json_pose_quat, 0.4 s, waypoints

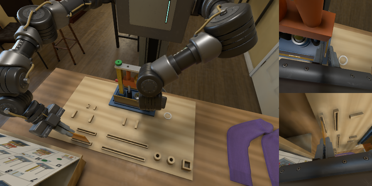R 692 -180 896, 0 57 -82, -100 0 0, 3. L 440 102 883, -57 1 -82, 0 100 1, 14. Base. Camera 829 128 1442, -59 -14 -80, -26 96 2
{"right": {"position": [0.692, -0.180, 0.896], "rotation": [0.212, -0.676, 0.674, 0.212], "gripper": 0.003}, "left": {"position": [0.440, 0.102, 0.883], "rotation": [0.297, 0.002, -0.955, -0.003], "gripper": 0.014}, "base": [0.000, 0.000, 0.000]}

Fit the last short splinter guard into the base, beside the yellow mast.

{"right": {"position": [0.673, -0.189, 0.898], "rotation": [0.204, -0.703, 0.644, 0.222], "gripper": 0.000}, "left": {"position": [0.449, 0.103, 0.898], "gripper": 0.031}}
